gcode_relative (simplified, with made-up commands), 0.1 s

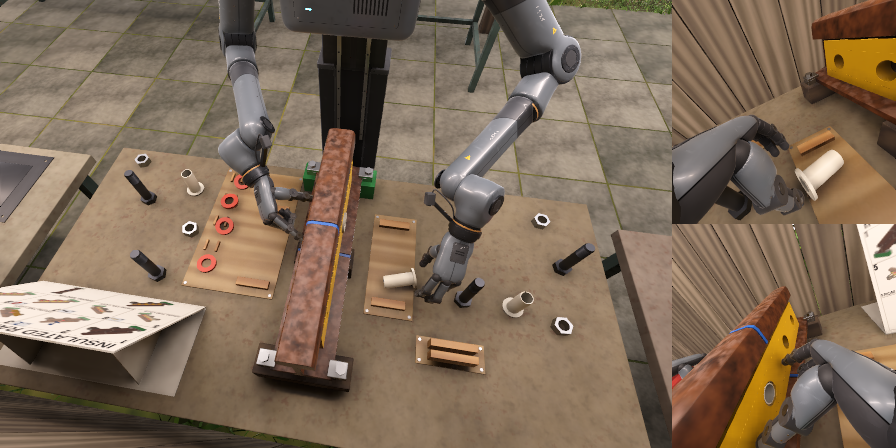R 435 -49 113, 0 87 -50, 99 -6 -11, 67, tips 17 -10 123, 29 103 125, 6 44 75, -13 40 67. L 522 241 66, 1 -27 -96, -100 0 -1, 59, tips 17 -9 123, 27 -84 125, 6 -85 125, -13 -40 67. Base. Camera 840 87 795, -51 -8 -86, -15 99 0

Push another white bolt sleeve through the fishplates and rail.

T2 G91 G1 X-1.0 Y-4.6 Z-2.0 A0.0 B0.0 C1.5 S55.6
T2 M100 (thumb) -0.1 -2.9 0.0
T2 M100 (index) -0.3 2.4 0.2
T2 M100 (middle) 0.0 3.3 0.1
